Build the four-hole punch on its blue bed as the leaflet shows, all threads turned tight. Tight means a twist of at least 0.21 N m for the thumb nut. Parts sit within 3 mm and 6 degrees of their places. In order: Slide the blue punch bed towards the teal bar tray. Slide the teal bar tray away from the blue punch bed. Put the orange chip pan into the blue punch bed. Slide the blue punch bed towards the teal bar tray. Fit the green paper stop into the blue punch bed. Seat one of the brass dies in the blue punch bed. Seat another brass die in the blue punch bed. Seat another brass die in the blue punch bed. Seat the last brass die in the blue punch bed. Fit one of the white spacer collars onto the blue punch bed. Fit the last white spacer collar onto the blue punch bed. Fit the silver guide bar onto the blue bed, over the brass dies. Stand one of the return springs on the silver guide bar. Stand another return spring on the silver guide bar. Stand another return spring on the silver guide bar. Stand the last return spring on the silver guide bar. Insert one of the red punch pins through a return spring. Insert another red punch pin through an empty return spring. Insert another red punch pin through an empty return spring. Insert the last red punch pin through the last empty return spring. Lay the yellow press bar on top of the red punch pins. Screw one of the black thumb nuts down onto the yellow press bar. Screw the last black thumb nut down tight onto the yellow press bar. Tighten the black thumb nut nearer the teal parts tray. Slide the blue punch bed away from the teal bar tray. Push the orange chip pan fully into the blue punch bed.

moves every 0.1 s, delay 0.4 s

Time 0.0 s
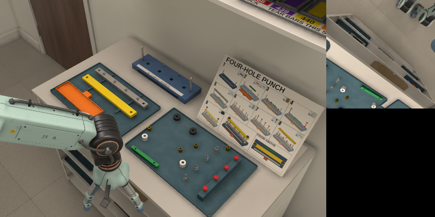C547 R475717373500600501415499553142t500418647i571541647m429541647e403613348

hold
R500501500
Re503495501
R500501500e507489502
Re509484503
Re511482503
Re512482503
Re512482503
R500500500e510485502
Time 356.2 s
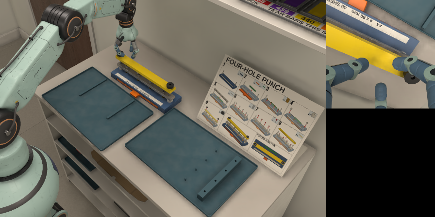C547 R473744560499600500428500570039t500473646i524513646m476514647e431656489

R539499462499489499500
R539499463500489500500
R537499464500489500500
R537500464499489500500
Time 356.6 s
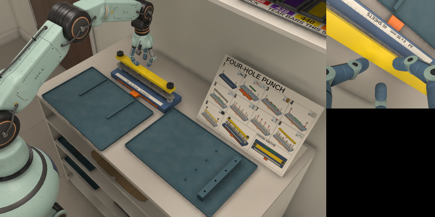C547 R487743546499600500419499559039t500473646i524513646m476514647e437652482

R534501467499489500500
R524507476500492500500
R512513488
R504513497500499499500
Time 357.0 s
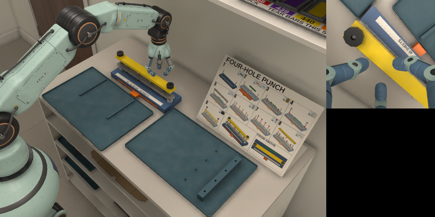C547 R505742530500600500410500544039t500473646i524513646m476514647e445650474

hold
R500500500
hold
R500500500
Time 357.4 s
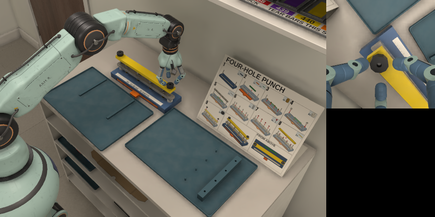C547 R514747521500600500406500535039t500473646i524513646m476514647e451653469

R500504501
R500510501
R500513501
R500512501
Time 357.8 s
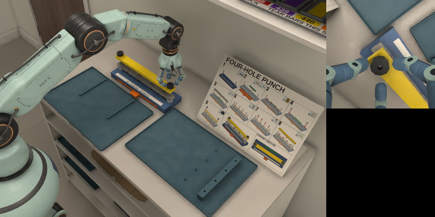C547 R514747521500600500406500535039t500473646i524513646m476514647e451653469

R500507500
R500503500
hold
hold
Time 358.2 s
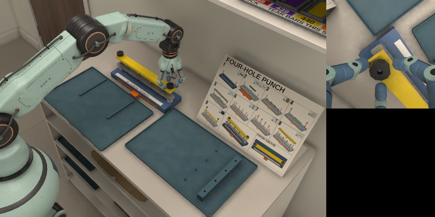C547 R514751522500600500407500536039t500473646i524513646m476514647e452656470

Rt500502500i498499500m502498500
Rt500504500i496498500m504497500
Rt500504500i496498500m504497500
Rt500504500i496498500m504497500
Rt500504500i496498500m505497500
Rt500499500i496498500m500500499
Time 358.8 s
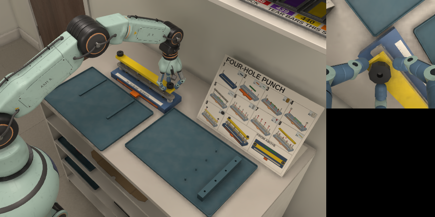C547 R514752522500600500407500536038t500473646i524513646m476514647e452656470

Rt500499500i496498500m500500499
Rt500503499i498499499m505497498
Rt500512496i488493494m515491494
Rt500517493i481489489m522487489
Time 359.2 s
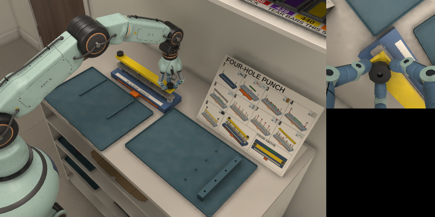C547 R514752522500600500407500536028t500478647i519511647m480511647e452656470

R500500500500501500500t500517492i480488487m523487487
R500500500500514500500i480489488
R500500500500533500500m521487488
R500499499500544500500m520486488
R500499499500546500500
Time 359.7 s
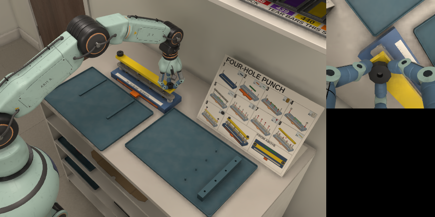C547 R514752522500600500407500535025t500479646i517510646m482511647e452656470

R500500499500546500500t500518491i478489486m522484486
R500500499500546500500t500520490i475487484m525482484
R499499499500546500500t500522489i472486482m527481481
R499499499500546500500t500522488i472486481m527480480
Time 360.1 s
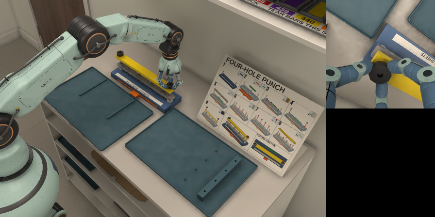C547 R514752522500600500436500576025t500479646i517509646m482512646e452657470

R499500499500539500500
R499499499500527500500
R499499499500520500500i472487482m526479481
R499499499500518500500
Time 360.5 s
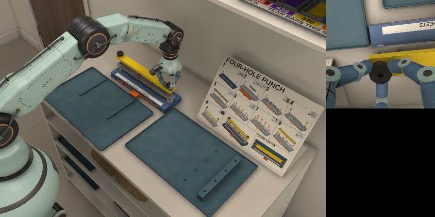C547 R514752522500600500500500600024t500480646i517509646m483512646e452657471

R499499499500514500500
R499499500500510500500i470489482
R499499500500507500500
R498499500500506500500
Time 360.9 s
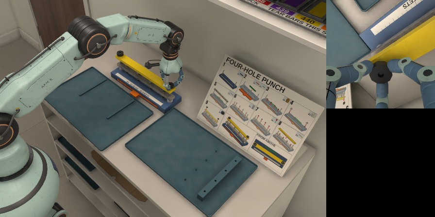C547 R514752522500600500539500592024t500480646i518508646m484512646e452657470

R498499500500506500500
R499499500500506500500t501521489i469490482m524478481
R499499500500506500500
R499499500500506500500
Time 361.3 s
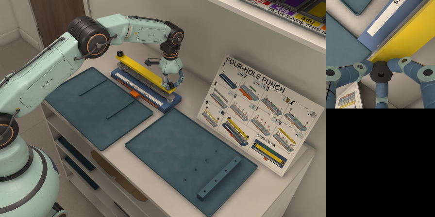C547 R514752522500600500552500585024t500480646i519508646m484512646e452657470

R499499500500506500500
R499499500500507500500
R499499500500507500500
R499499500500506500500t501521489i469491481m524478481
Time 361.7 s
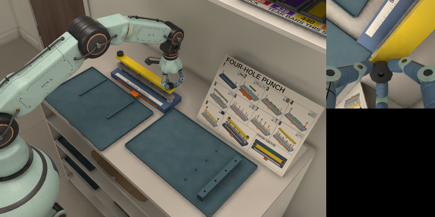C547 R514752522500600500558500581024t500480646i518508646m484512646e452657470

R499499500500506500500
R500500500500500500500
Rt501521489i468490481m525478481
Rt501521489
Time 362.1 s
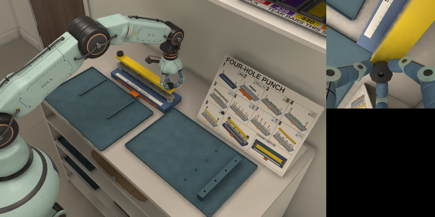C547 R514752522500600500567500575024t500480646i519508646m484512646e452657470

Rt501521489
Rt501521489
Rt501521489
R500500500500503500500t501521489
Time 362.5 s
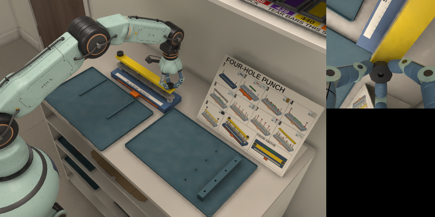C547 R514752522500600500567500574024t500480646i518509646m483511646e452657470

R500500500500506500500t501521489
R500500500500505500500t501521489i468490481
Rt502521489
Rt502521489i468491481
Rt502521489
Rt502521489
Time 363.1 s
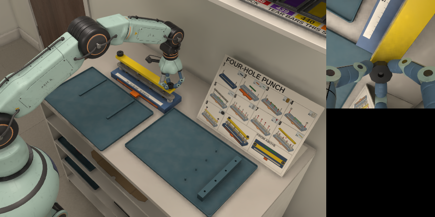C547 R514752522500600500570500571024t500480646i518509646m483511646e452657470

R500500500500504500500t502521489
R500500500500507500500t502521489
R500500500500506500500t502521489
Rt502521489
Rt502521489i468492481
Rt502521489
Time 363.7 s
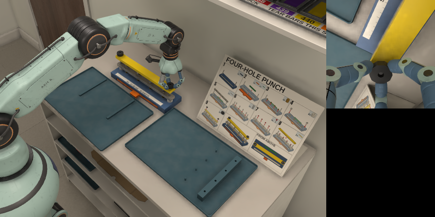C547 R514753522500600500572500570024t500480646i518509646m483511646e452657470

Rt502518491i472492484m522481484
Rt501508497i488497495m510491495
Rt500499500i501500500m499500500
Rt500497500i502502500m498501500
Rt500496500i503503500m496501500
R500500500t500495500i504504500m494502500
Rm495501500
Ri502502500
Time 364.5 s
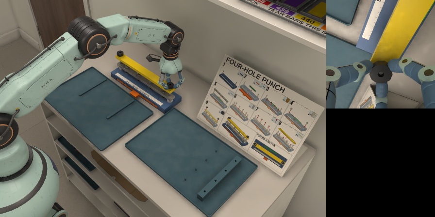C547 R514752522500600500575500566026t500479646i519509646m483512647e452657470

Rm499500500
hold
hold
R499489500
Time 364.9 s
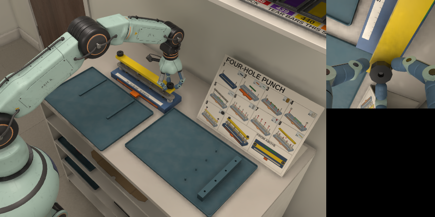C547 R514752522499600500575500566038t500473646i524513646m477514647e452657470

R497479500t500493500i505503500m494503500
R485480502t500481500i516509500m484509500
R471489504499499500500t500471500i525515500m475514500
R460496507499497501500
R453503509499497501500
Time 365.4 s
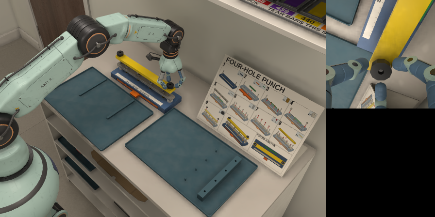C547 R514749522500600500575500566039t500473646i524514646m476514647e452656470

R450512510499497501500t500496500
R453520510499497501500
R458527510499497502500m499501500
R462531511499497502500
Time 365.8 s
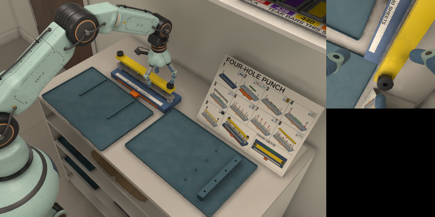C547 R497746524499600499573501568096t500443646i548528647m452528647e442643471

R465534510499497501500
R469534509
R480530506500499501500
R491524502
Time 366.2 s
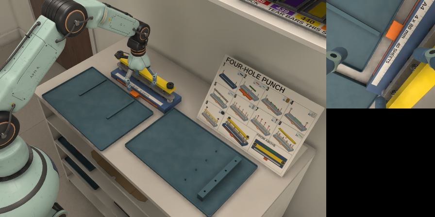C547 R480755528498600498571503571099t500442646i550529646m450529647e437641474

R498512500
R500504500
hold
hold
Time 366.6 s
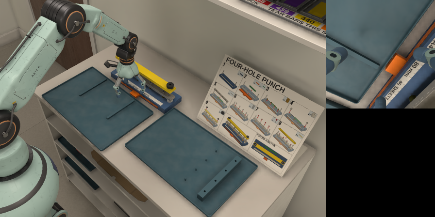C547 R468770531497600496569505573099t500442647i550529646m450529647e434648481

R500506500
R500512500
R500514501
R500512501
R503506503
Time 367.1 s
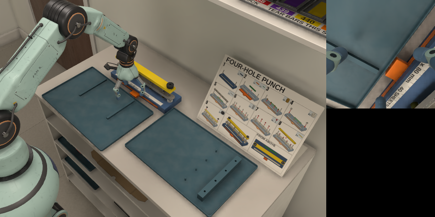C547 R468771531497600497569505573099t500442647i550529646m450529647e434649482

R506501505
R509500508
R512500511
R515501514i501505500m499505500
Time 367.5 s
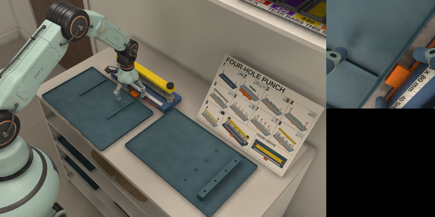C547 R468776531497600496569505572099t500442647i550529646m450529647e435652483

R518501516i501511500m498511500
R520501518i501518501m498518500
R522501520i501524501m496523500
R523502521i502529501m495529500
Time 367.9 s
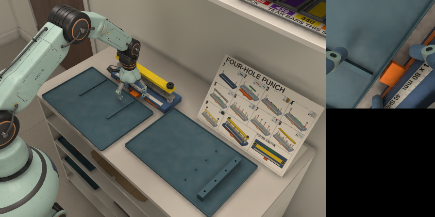C547 R470776533497600496569505573094t500442647i550520646m451520647e436655484

R523504521i503531500m493532500
R519504517i504526499m493526498
R517504516i505523498m492520498
R517504516i506521498m492519498
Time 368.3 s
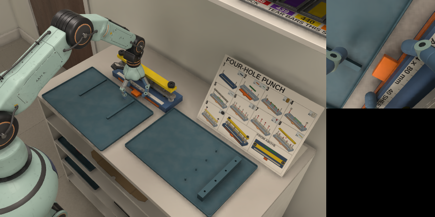C547 R476775539496600496568505573090t500442647i550513646m452513646e439662486

R517504516500501499500i506521497
R515504514i506521497m492518497
R512504511i507521497
R509503507m492514497
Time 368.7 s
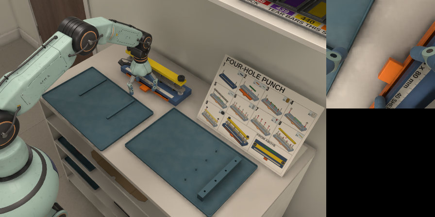C547 R482776544496600497568505573097t500442647i549525647m451527646e440668487

Rm493512498
Ri507516498
Ri506515498m493510498
Ri506514498m494509498
